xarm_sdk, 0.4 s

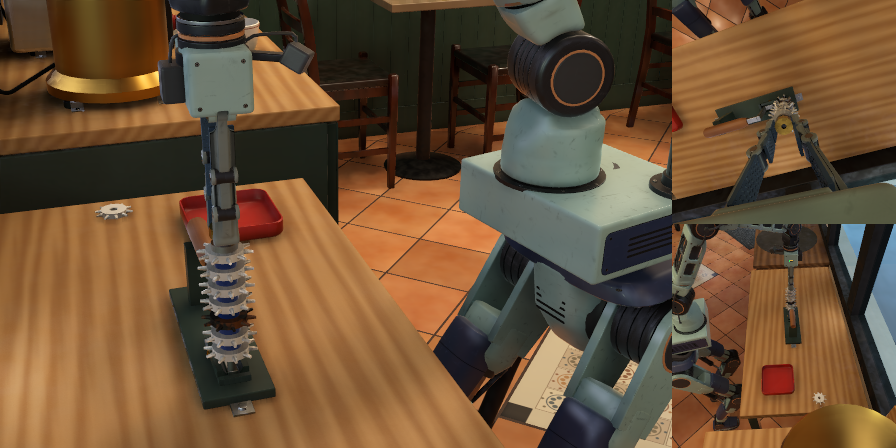R 532 56 205, 0 0 -100, 25 97 0, 27. Base. Camera 861 851 592, -46 -78 -42, -86 51 0
arm.set_servo_cartesian([532.3, 55.5, 204.7, 179.9, 0.1, 165.4])
arm.set_gripper_position(167)
base.move(0.0, 0.0, 0.0)

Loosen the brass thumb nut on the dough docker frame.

arm.set_servo_cartesian([531.6, 56.6, 204.7, 179.8, 0.1, 162.2])
arm.set_gripper_position(234)
base.move(-0.2, 0.2, 0.0)
